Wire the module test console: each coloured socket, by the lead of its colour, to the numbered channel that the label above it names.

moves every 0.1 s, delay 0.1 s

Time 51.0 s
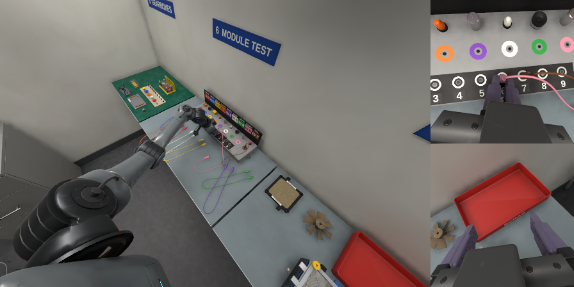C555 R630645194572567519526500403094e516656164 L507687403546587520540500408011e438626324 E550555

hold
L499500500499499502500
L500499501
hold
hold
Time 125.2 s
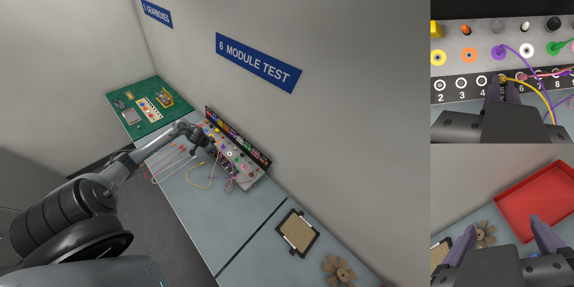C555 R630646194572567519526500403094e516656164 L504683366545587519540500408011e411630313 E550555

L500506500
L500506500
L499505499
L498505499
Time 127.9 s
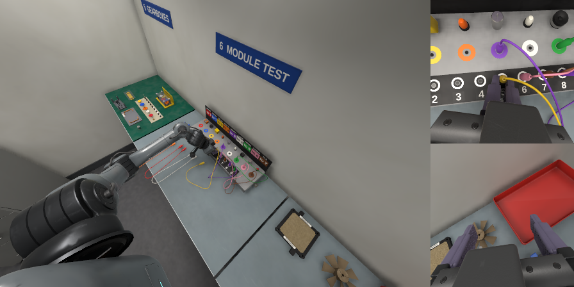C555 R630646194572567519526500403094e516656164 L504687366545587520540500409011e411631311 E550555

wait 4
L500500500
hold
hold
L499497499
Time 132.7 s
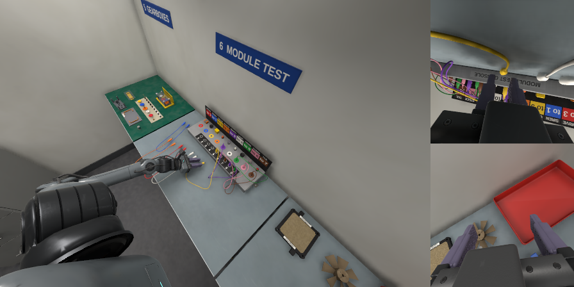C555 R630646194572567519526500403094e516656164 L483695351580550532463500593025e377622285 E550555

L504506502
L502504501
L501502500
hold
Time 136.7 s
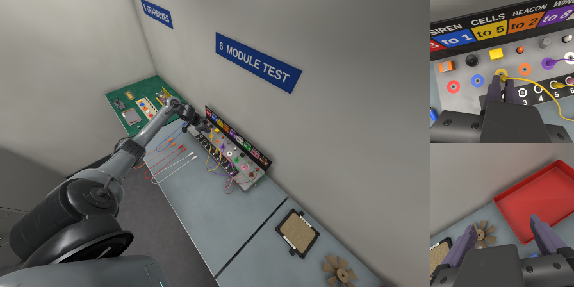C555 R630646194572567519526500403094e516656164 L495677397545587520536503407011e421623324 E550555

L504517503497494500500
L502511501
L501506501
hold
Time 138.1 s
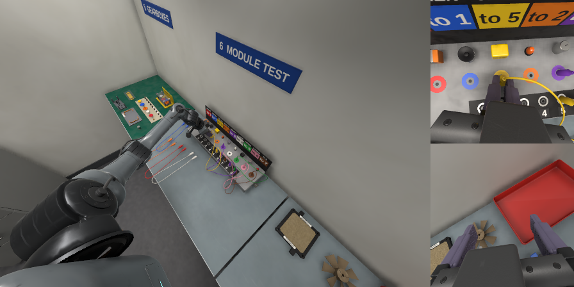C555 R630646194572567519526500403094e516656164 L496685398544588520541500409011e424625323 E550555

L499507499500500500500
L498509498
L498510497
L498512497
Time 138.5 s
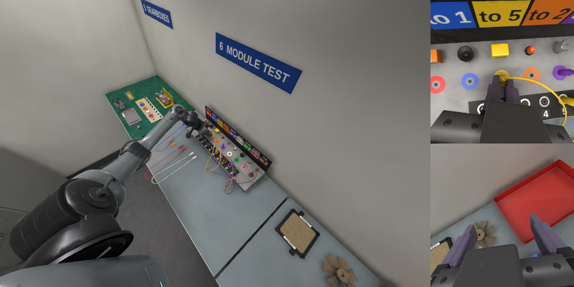C555 R630646194572567519526500403094e515656164 L496686398546587520541500409011e423626322 E550555

L497513496
L497515495
L496517495
L496517494
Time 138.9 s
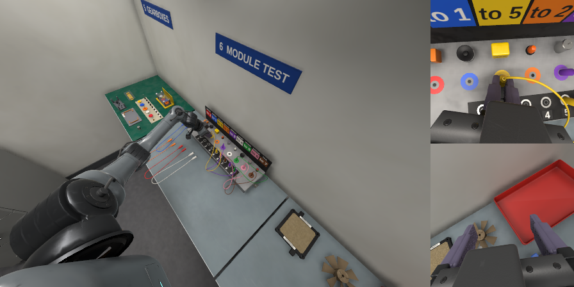C555 R630646194572567519526500403094e515656164 L496687398547586521540500409011e422626321 E550555

L499501498500500501500
L499501498499500502500
hold
R500500500
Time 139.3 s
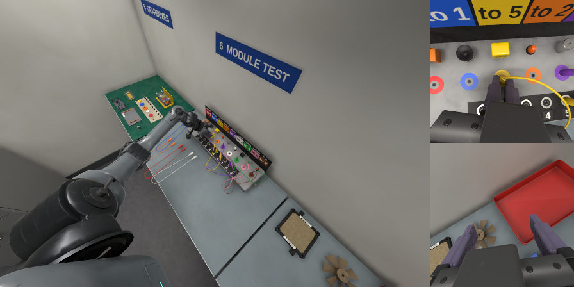C555 R630646194572567519526500403094e516656164 L496687398546586521541500409011e423626322 E550555

hold
hold
L500500499499500502500
L501499500
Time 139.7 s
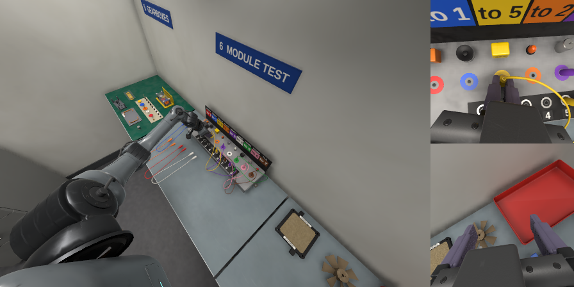C555 R630646194572567519526500403094e515656164 L496687398545587520541501409011e423626322 E550555

hold
hold
L500499500500500500514
hold
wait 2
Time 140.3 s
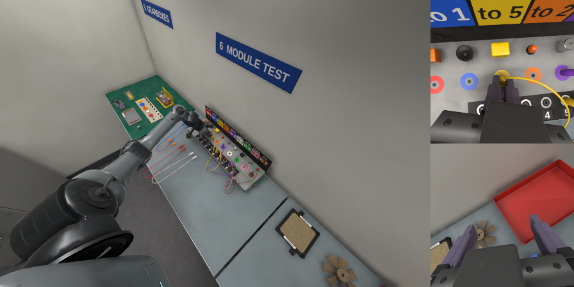C555 R630646194572567519526500403094e515656164 L496687398544587520541500409023e424625323 E550555

hold
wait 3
L499497499
L497493498
L493487497
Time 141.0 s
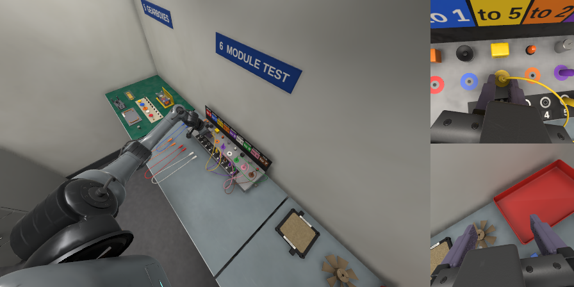C555 R630646194572567519526500403094e515656164 L496686398544587520541500409025e423625323 E550555

L489481495501502500500
L484473491507510501500
L481470486514519502500
L480475481519527504500
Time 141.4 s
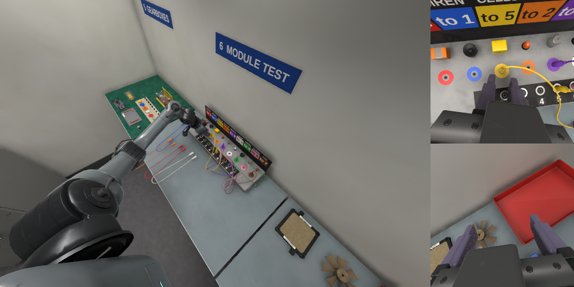C555 R630646194572567519526500403094e515656164 L490676395545586522531508405025e412623320 E550555

L482483478522531505500e458495480
L485490478524532505500
L486495477526531506500
L486499477527530507500
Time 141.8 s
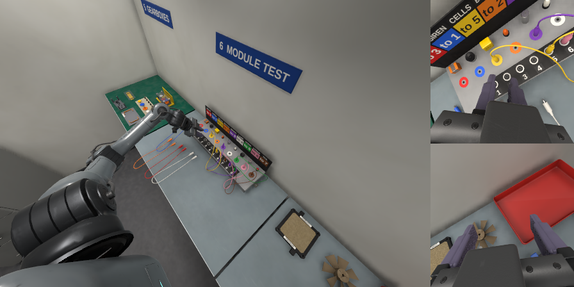C555 R630646194572567519526500403094e515656164 L482669385551581529485542410025e394620311 E550555

L486501478527530508500
L486502479527529510500
L486502479528528510500
L486503479529527511500
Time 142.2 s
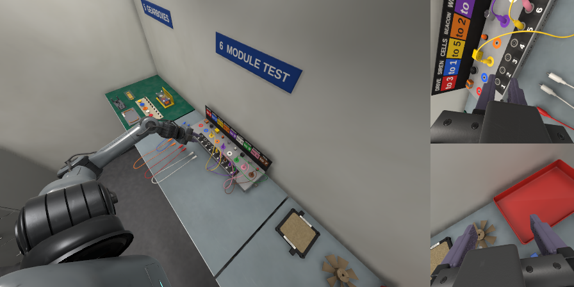C555 R630646194572567519526500403094e515656164 L475669375556573539442568456025e381618297 E550555

L486505479529527512500
L487505480529526512500
L487504480530525513500
L486505479531524514500
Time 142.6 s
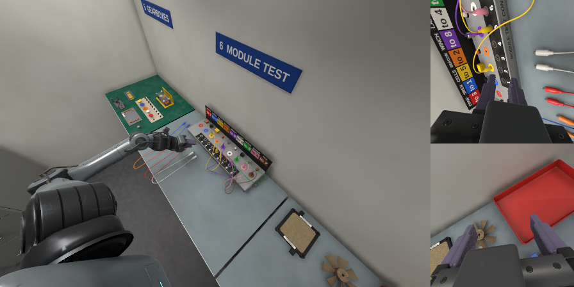C555 R630646194572567519526500403094e515656164 L469671366560565547423562514025e372615283 E550555

L485508479531524515500e491500461
L485512479531523515500e496507458
L486516479531521515500e500509458
L487522482529519515500e504511464
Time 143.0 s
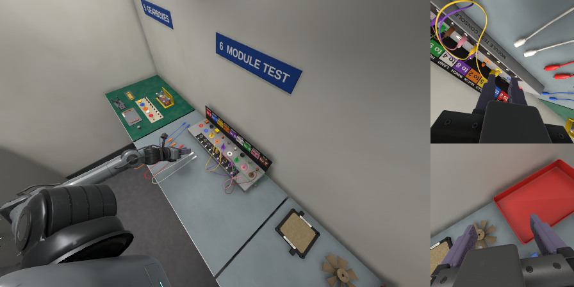C555 R630646194572567519526500403094e515656164 L463676356564555554426526562025e369616266 E550555

L489526487525516514500e506509477
L493525493515509509500
L497519497506503503500
L499511499
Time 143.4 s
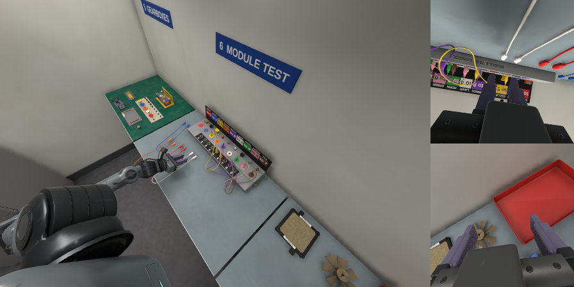C555 R630646194572567519526500403094e515656164 L459686353565550557434500576025e371619259 E550555

hold
hold
hold
hold
L504502504500501500500
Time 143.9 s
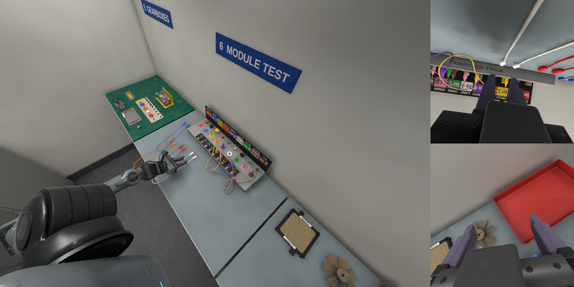C555 R630646194572567519526500403094e515656164 L459687352566550557435500576025e371620259 E550555

L509505508500502500500
L516508515500503500500
L521512519500504501500
L521513517500503501500
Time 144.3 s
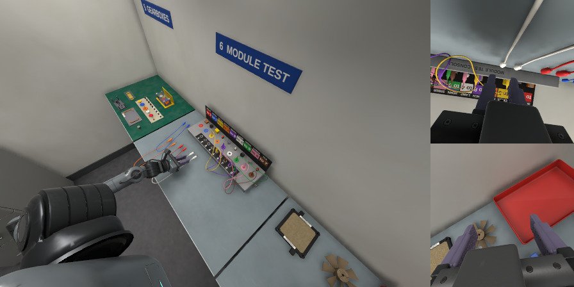C555 R630646194572567519526500403094e515655164 L464690357567550554437500578025e375624268 E550555

L516512513500502500500
L510511508
L506509505
L503506503
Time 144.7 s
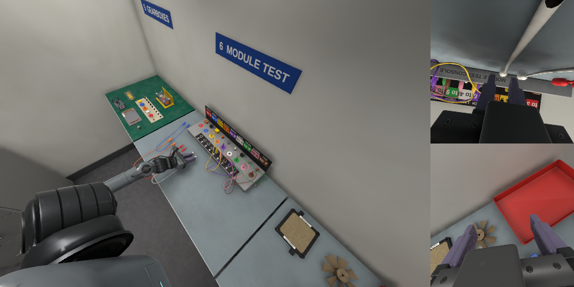C555 R630646194572567519526500403094e515656164 L471696362569550553439500580025e379628273 E550555

L501504502
hold
hold
L500500500
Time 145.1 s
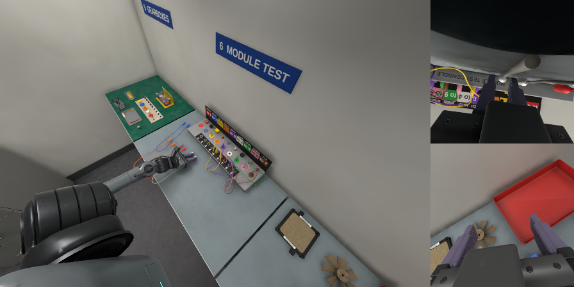C555 R630646194572567519526500403094e515656164 L471697363569550553439500579025e380629274 E550555

hold
L500500500500500500475
hold
hold
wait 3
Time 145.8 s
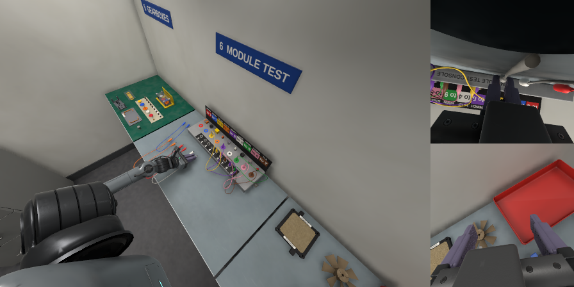C555 R630646194572567519526500403094e515656164 L471697363569550553439500579011e380629274 E550555

hold
hold
L500493500
L500483500
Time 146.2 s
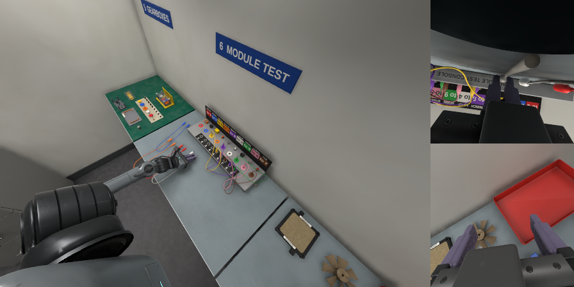C555 R630646194572567519526500403094e515656164 L471696363569550553439500579011e379628274 E550555

L500467500e489489498
L501456500498499499500e487486498
L505458501487493494500
L508466503476486489500
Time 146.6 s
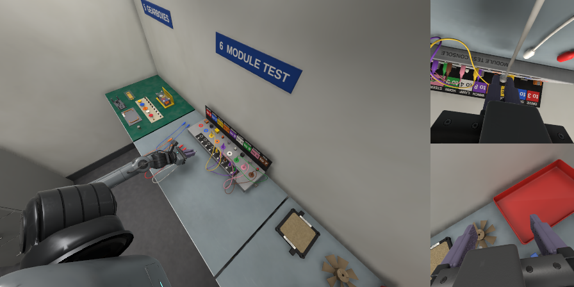C555 R629646194572567519526500403094e515655164 L472679363568552552436509576011e375623274 E550555

L511474504471482486500
L513480504470480486500
L514485505469478486500
L515488505469477486500
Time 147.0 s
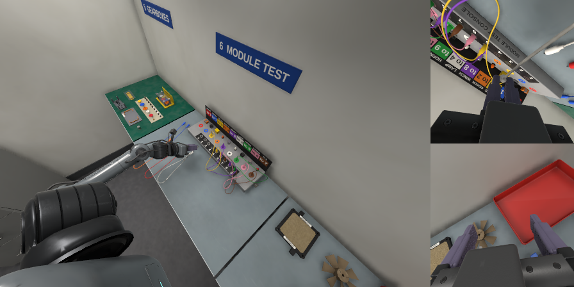C555 R630646194572567519526500403094e515656164 L477670365565560546424551541011e378625280 E550555

L516490506470476487500
L516492506470476488500
L515493506470475489500
L515494507471474489500
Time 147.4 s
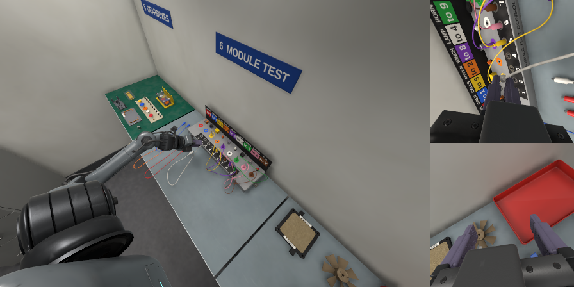C555 R630646194572567519526500403094e515656164 L485666368560569539433571478011e386628290 E550555

L516496507471473490500e526508525
L516498507471472491500
L516499507472471491500
L515502507473471492500
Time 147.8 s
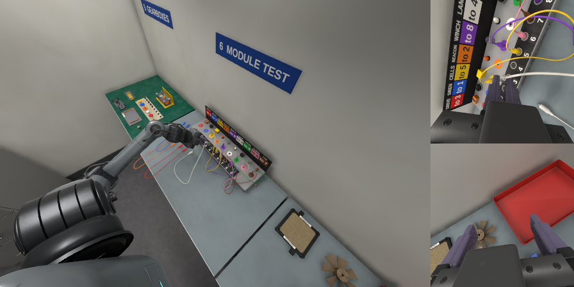C555 R630646194572567519526500403094e515656164 L492665371555577533463557427011e398632301 E550555

L514507506473471493500e521497524
L513511506474470493500e512489526
L509514506475469494500e510490521
L506517505475468495500e511491518
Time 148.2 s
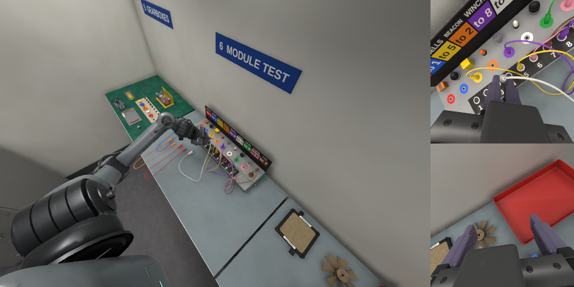C555 R630646194572567519526500403094e515656164 L497670373549583525508525403011e405629311 E550555

L504522503477469496500e514498511
L502524503480472497500e513502506
L502522501487482498500e505499504
L501518501e499498501
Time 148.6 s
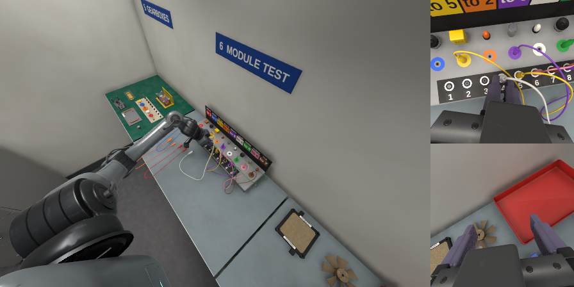C555 R630646194572567519526500403094e515656164 L498679374545587520540501408011e410628315 E550555

L500512501
L500507499
hold
hold
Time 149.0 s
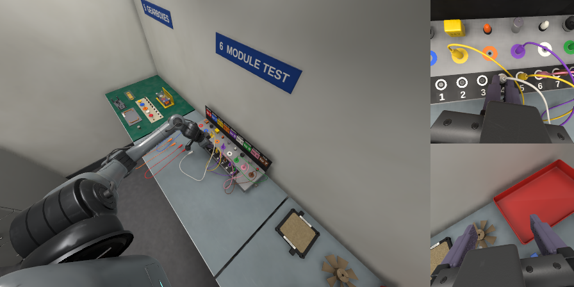C555 R630646194572567519526500403094e515656164 L498683374545587520540500408011e409628314 E550555

hold
L500500500
L500502500
L500505500
L500506500
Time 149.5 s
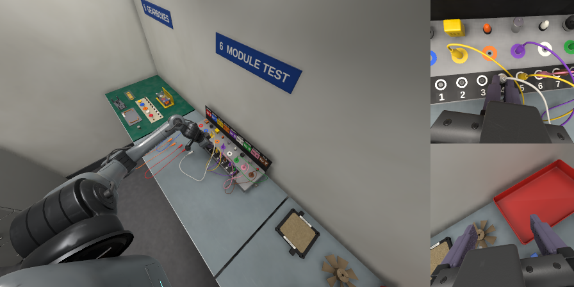C555 R630646194572567519526500403094e515656164 L498684374545587520540500408011e410628314 E550555

L500506500
L499505499
L499505499
L498507499
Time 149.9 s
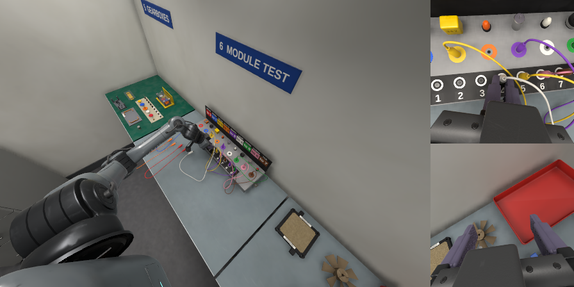C555 R630646194572567519526500403094e515656164 L498686374545587520540500408011e409629313 E550555

L498508498
L497510498
L497512497
L496513497
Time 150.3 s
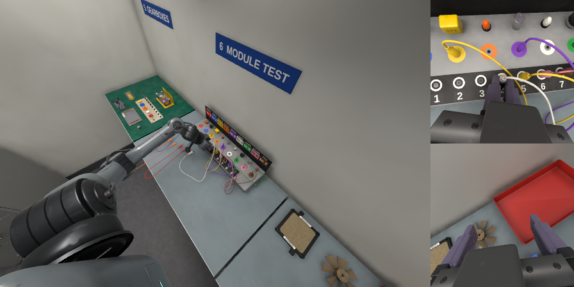C555 R630646194572567519526500403094e515656164 L498686374547586520540500408011e408630312 E550555

L496515496
L496517496
L495516495
L499501498499500501500
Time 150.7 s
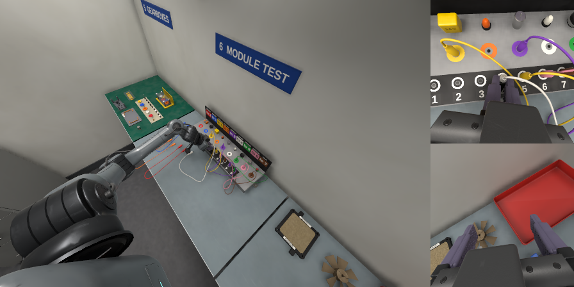C555 R630646194572567519526500403094e515656164 L498688374547586521540500408011e408630311 E550555

L499501498499500502500
hold
L498501499
hold
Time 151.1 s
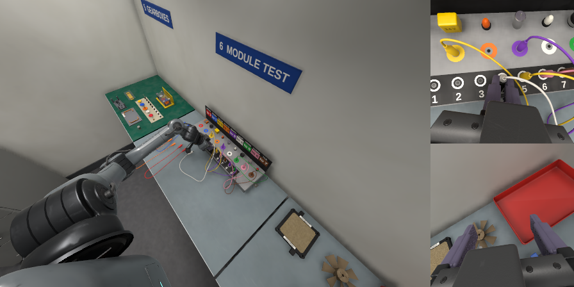C555 R630646194572567519526500403094e515656164 L498688374547586521540500408011e408630312 E550555

hold
L499500500499500502500
L500499501
hold
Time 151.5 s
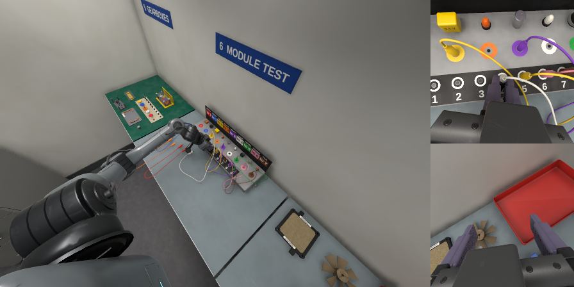C555 R630646194572567519526500403094e515656164 L498687374546587520540500408011e409629313 E550555

L500499501
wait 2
L500499501500499501514
hold
L500499501501500500500
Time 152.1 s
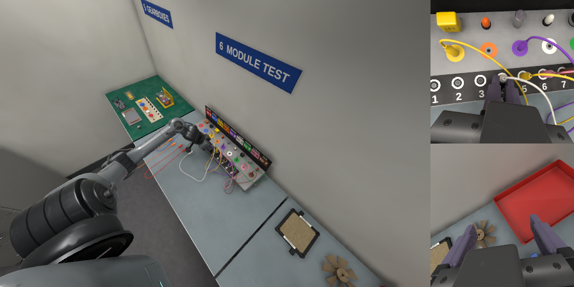C555 R630646194572567519526500403094e515655164 L498687374545587520540500409011e410629313 E550555

hold
hold
hold
hold
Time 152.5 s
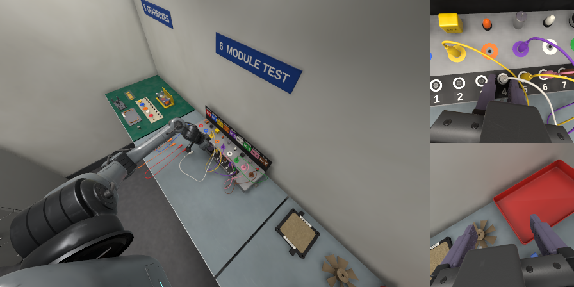C555 R630646194572567519526500403094e515655164 L498687374545587520540501408025e409629313 E550555

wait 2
L499497499
L497493498
L493487497
L489481496501502500500
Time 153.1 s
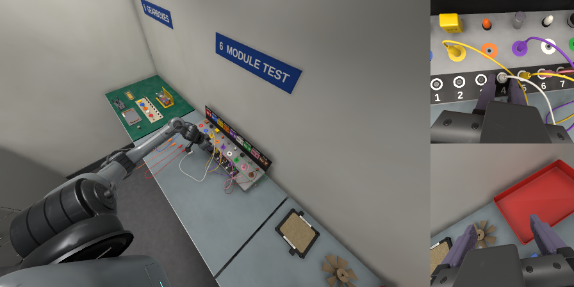C555 R630646194572567519526500403094e515656164 L497685374545587520540501408025e408628313 E550555

L483477493507510501500
L479475492514520502500
L478481491519527504500
L479487492523531505500
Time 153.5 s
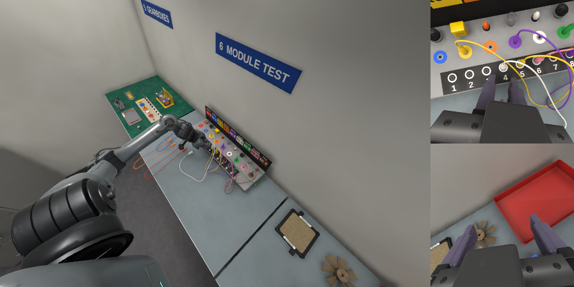C555 R630646194572567519526500403094e515655165 L488674370548584524515520403025e395621310 E550555

L481492494525532506500e469489479
L481495494526531506500
L481498495527531507500
L480500495527530508500
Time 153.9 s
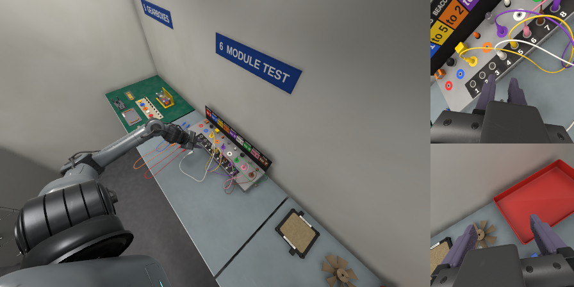C555 R630646194572567519526500403094e515656165 L480672368553579531473550418025e382617301 E550555

L481501496528529509500
L482502496529529510500
L481502496529528510500
L481502497529527511500
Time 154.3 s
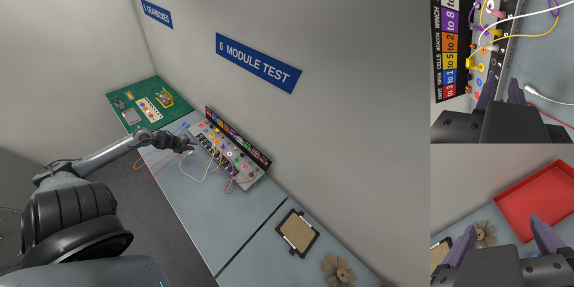C555 R630646194572567519526500403094e515655165 L472672366558572538438570465025e373612290 E550555

L481503497530526512500e487495476
L481503497531525512500e493505469
L481505496531524513500e497512465
L480507496531524514500e500513466
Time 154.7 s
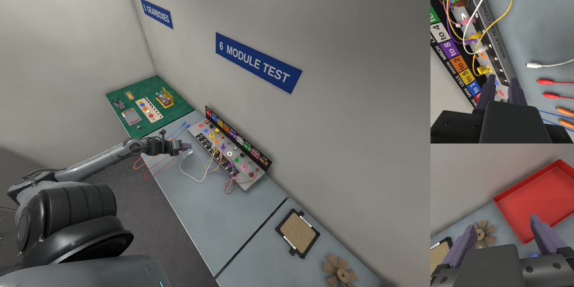C555 R630646194572567519526500403094e515656165 L464673365563563546423560523025e369613278 E550555

R500501500 L480511497531523514500e500510471
L482514497531522514500e498502480
L485519496530519515500e497498489
L488522497527516513500e499499494
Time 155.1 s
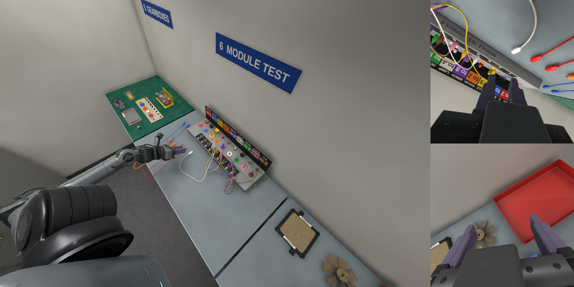C555 R630647194572567519526500403094e515656165 L455679363567554551430522568025e368615269 E550555

L492522497516510508500e502504498
L496518498506504503500
L499510499
hold
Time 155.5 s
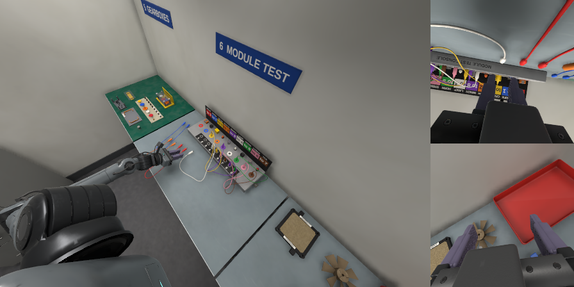C555 R630646194572567519526500403094e515656164 L452687362568550554438500579025e369616268 E550555

hold
hold
L504502503
L509505507
L517509513500502500500
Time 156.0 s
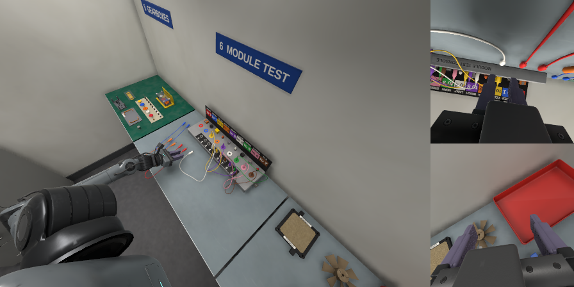C555 R630646194572567519526500403094e515655165 L453688363568550553438500579025e370618270 E550555

L522513517500504500500
L521513517
L516512512499501501500
L510511507
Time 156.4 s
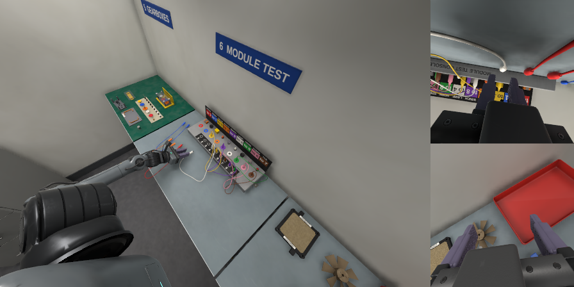C555 R630646194572567519526500403094e515656164 L462693370570550551441500581025e376623279 E550555

L505509504500500500500
L503506502
L502504501
hold
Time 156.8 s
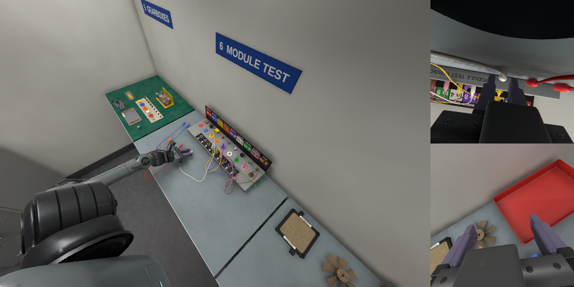C555 R630646194572567519526500403094e515656164 L465697371570550551441500581025e379625281 E550555

hold
hold
L500500500500500500475
hold
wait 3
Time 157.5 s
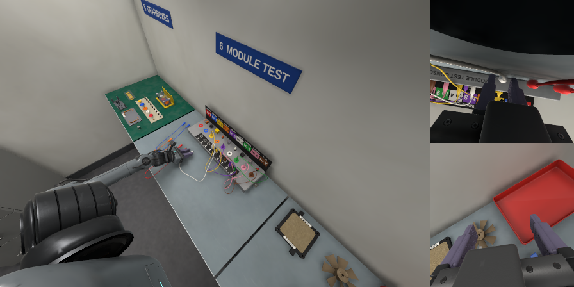C555 R630646194572567519526500403094e515656165 L465697371570550551441500581021e379625281 E550555

hold
hold
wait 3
L500493500
L500484500
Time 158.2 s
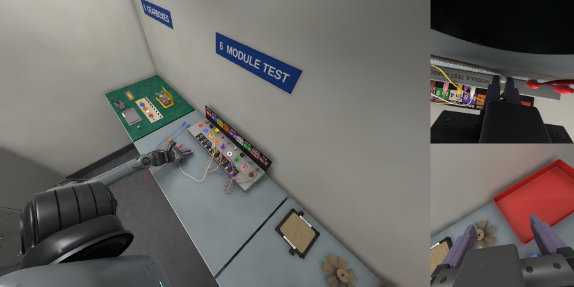C555 R630646194572567519526500403094e515655165 L465697371570550551441500581011e378624281 E550555

L499470500
L501458500498499499500e487484497
L508454499490494496500e491488498
L516457497481489492500
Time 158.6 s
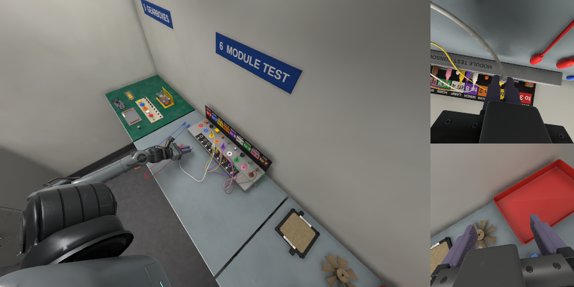C555 R630647194572567519526500403094e515655165 L465682371570551550440504580011e373619280 E550555

L524468496475485489500
L529479495472482487500
L531488494471480487500
L531493494470479488500
